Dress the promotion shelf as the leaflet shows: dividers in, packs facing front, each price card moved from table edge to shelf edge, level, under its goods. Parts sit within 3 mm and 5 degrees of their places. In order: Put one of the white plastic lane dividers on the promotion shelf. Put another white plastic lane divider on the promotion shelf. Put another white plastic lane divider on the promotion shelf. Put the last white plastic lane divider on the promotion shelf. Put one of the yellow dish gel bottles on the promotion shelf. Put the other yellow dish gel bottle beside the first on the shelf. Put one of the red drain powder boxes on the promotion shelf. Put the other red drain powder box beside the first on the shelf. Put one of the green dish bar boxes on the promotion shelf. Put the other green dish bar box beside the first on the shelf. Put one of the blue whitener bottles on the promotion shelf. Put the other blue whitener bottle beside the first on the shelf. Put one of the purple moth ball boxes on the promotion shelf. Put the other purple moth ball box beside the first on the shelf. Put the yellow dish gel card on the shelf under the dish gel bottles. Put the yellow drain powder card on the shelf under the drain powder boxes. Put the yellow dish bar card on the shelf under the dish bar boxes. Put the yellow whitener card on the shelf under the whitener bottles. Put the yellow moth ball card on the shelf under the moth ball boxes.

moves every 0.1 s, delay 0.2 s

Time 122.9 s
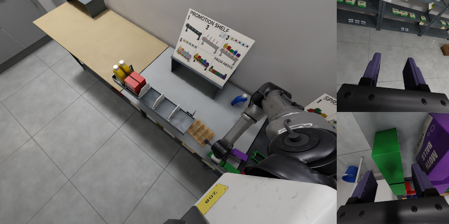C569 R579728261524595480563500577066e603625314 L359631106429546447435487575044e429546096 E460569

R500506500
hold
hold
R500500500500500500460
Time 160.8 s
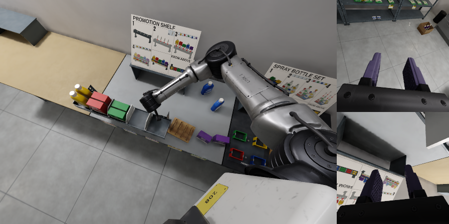C569 R479677341496585553413523456044e548599338 L359631106429546447435487575044e429546096 E460569

R534508518497519502500
R535509517497519502500
R534509517497519502500
R534509517497519503500
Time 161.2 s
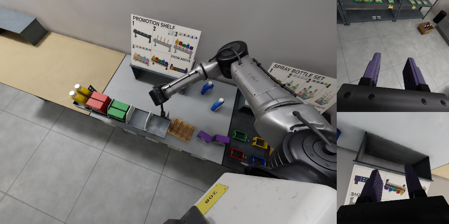C569 R494681348508587549404519482044e559600339 L359631106429546447435487575044e429546096 E460569

R534508517498519503500
R535509517498519502500
R534509517498519503500
R534509517498519503500
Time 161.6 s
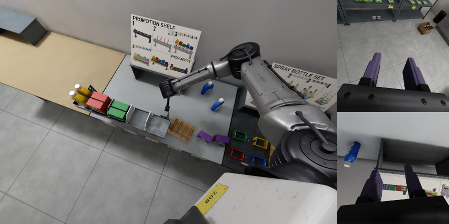C569 R507684354516589543401516505044e569601339 L359631106429546447435487575044e429546096 E460569

R534508516499519503500
R534508516499519503500e518497498
R534508517499519504500
R534508517499519504500
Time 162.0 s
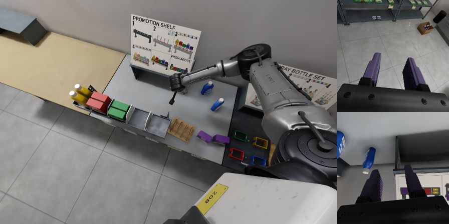C569 R523688362525591534407512536044e578601338 L359631106429546447435487575044e429546096 E460569

R534509517499519503500
R533509517500519503500
R533508517500519504500
R534508516500519504500
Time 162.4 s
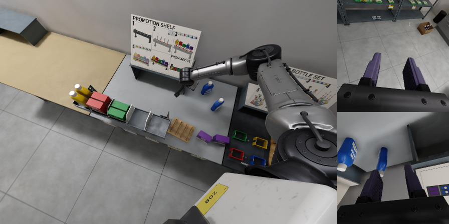C569 R537692370528593525421508560044e586600337 L359631106429546447435487575044e429546096 E460569

R534508517501519503500
R534509518501519503500
R538510520501518504500
R543512522501517503500
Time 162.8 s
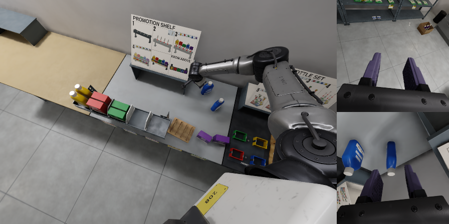C569 R552696377529594518440504580044e592601335 L359631106429546447435487575044e429546096 E460569

R544515522501513502500e503504497
R539518520501509502500
R527518514501505501500
R515517507
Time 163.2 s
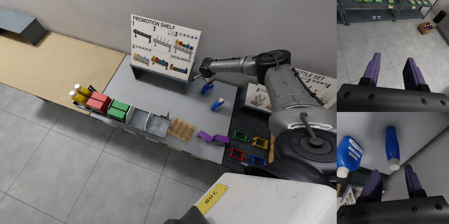C569 R567700385529595512458501591044e594602333 L359632106429546447435487575044e429546096 E460569

R504511503
hold
hold
hold
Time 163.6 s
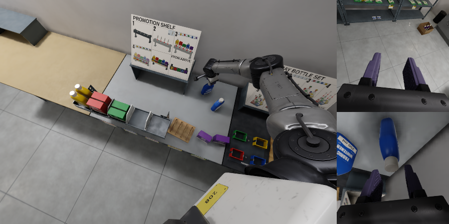C569 R575707389528595512463500593044e592607332 L359631106429546447435487575044e429546096 E460569

R500501499500500500522
R500502499
R501503499
R500504500
R501504500
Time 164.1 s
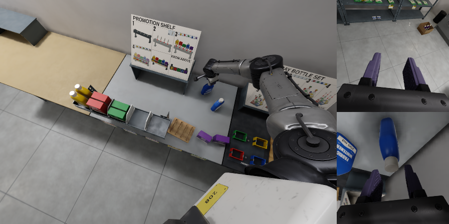C569 R575707389528595512462500593044e592607332 L359631106429546447435487575044e429546096 E460569

R500504499
R501507499499500499500
R500511500
R499519500
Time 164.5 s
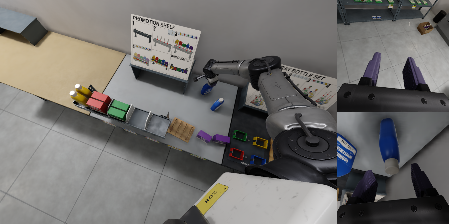C569 R575709389528595512463500593066e591608331 L359631106429546447435487575044e429546096 E460569

R500524500
R500525499
R500521500
R500517501
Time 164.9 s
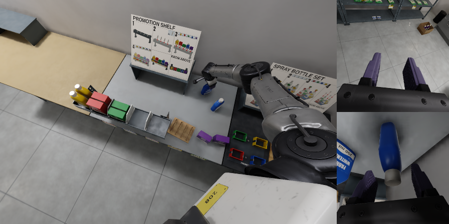C569 R576716389529595511463501593066e584615330 L359631106429546447435487575044e429546096 E460569

R500513500
R500507499
hold
hold
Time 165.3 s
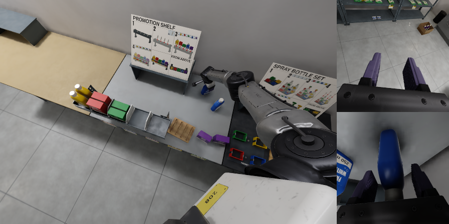C569 R575724389529595511463501593066e574623326 L359631106429546447435487575044e429546096 E460569

hold
R500500500500500500460
R500500500500501500460
R500500500500501500460
R499500500500500500500
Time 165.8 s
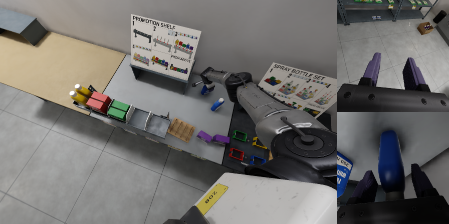C569 R576724389529595511462500593066e574624326 L359631106429546447435487575044e429546096 E460569

R500500500500500500460
R500500501500500500460
R500500500500500500460
R500500500500500500490
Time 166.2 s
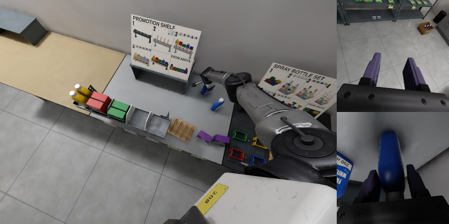C569 R575724389529595511463500593050e573624326 L359631106429546447435487575044e429546096 E460569

R500499500500500500490
R500490501500500500490
R499478501
R497463500
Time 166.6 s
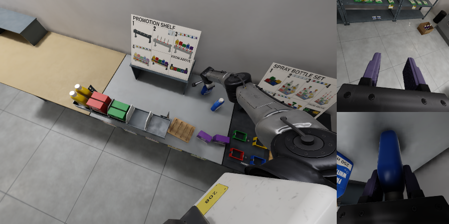C569 R575724389529595511463501593039e573624326 L359631106429546447435487575044e429546096 E460569

R492452496500501501500e542455516
R486447491500503501500e537455513
R481447488500505500500e529461509
R474451485500507500500
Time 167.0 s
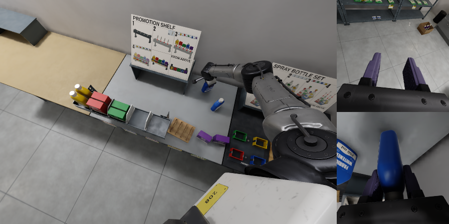C569 R574711388529595511463500593039e588610331 L359632106429546447435487575044e429546096 E460569

R469454483500508500500
R465457480500509500500
R462461478500509500500
R458466476500509501500
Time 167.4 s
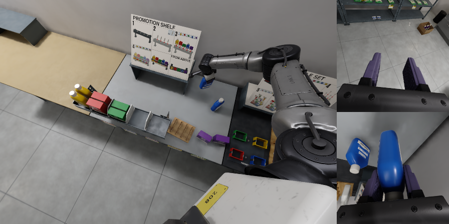C569 R566693382530595509471500596039e598596334 L359631106429546447435487575044e429546096 E460569

R455470475500509501500
R454473474499510500500e482495508
R453476473499510500500
R451478473500509500500
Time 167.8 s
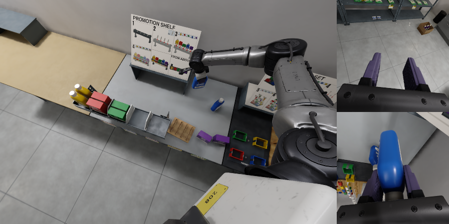C569 R547676371530595505485499599039e597593336 L359631106429546447435487575044e429546096 E460569

R451481472500509500500
R451482472500509500500
R451484472500509500500
R451486471499509501500
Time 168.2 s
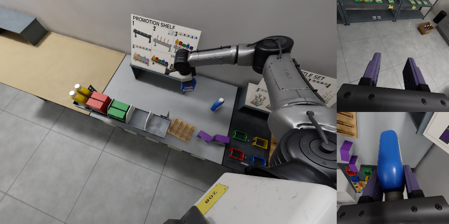C569 R527667360531595501498500600039e586593339 L359631106429546447435487575044e429546096 E460569

R451487471499509501500e461504503
R451487472500509500500
R451486472500509500500
R451486471500509500500
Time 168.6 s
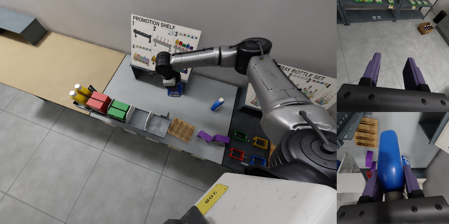C569 R507661347531595496512500599039e571596341 L359631106429546447435487575044e429546096 E460569

R451486472500509500500
R451486472500508501500
R452487472500507501500e455499492
R452489472500506500500
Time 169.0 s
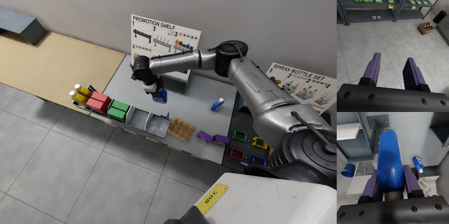C569 R486656335530595492525500597039e552598339 L359632106429546447435487575044e429546096 E460569

R453493473500504500500
R462503478
R475515485500501500500
R488529493
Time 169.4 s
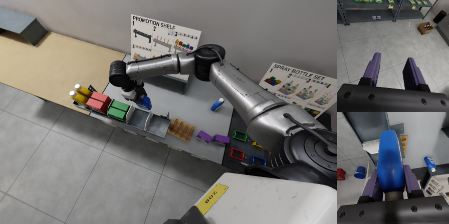C569 R468651325529595490533500594039e533599334 L359631106429546447435487575044e429546096 E460569

R496539498
R501536500
R501526501
R500513501
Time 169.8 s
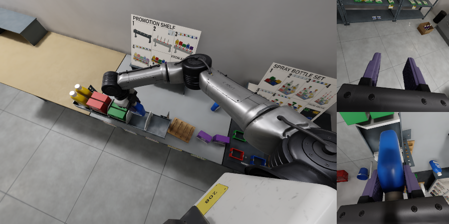C569 R458660319529595489534500594039e525604328 L359631106429546447435487575044e429546096 E460569

R500504501
hold
hold
hold
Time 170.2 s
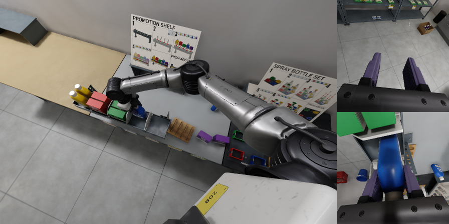C569 R459670319529595490534500594039e525608326 L359631106429546447435487575044e429546096 E460569

R500501500
R501504499
R501505499
R501505499
R500505500
R500505500
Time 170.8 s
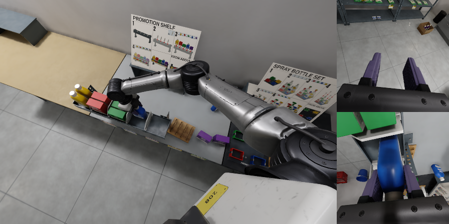C569 R459671319529595490534500594039e525608326 L359631106429546447435487575044e429546096 E460569

R500505500
R500504500
R500503500
R499501501
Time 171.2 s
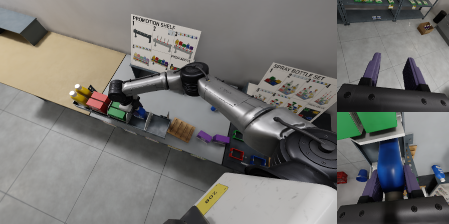C569 R459674319529595490534500594039e525610325 L359631106429546447435487575044e429546096 E460569

hold
hold
hold
R500501500500500500527
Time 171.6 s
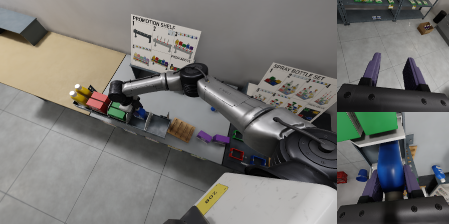C569 R459675319530595489534500594039e525610325 L359631106429546447435487575044e429546096 E460569

hold
hold
hold
hold
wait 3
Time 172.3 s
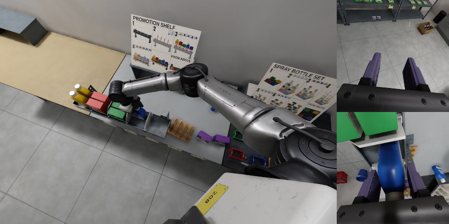C569 R459675319529595489534500594055e525610325 L359631106429546447435487575044e429546096 E460569

R500495500e501494503
R500485500
R500472501
R501460500
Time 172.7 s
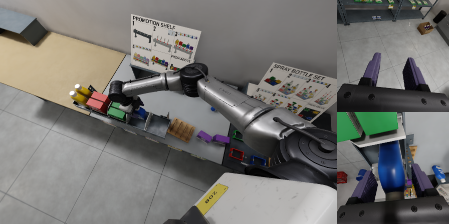C569 R459675319530595489534500594066e525609325 L359631106429546447435487575044e429546096 E460569

R507457502
R517461505500499500500
R530474508500497501500
R543488511500495501500e543490519
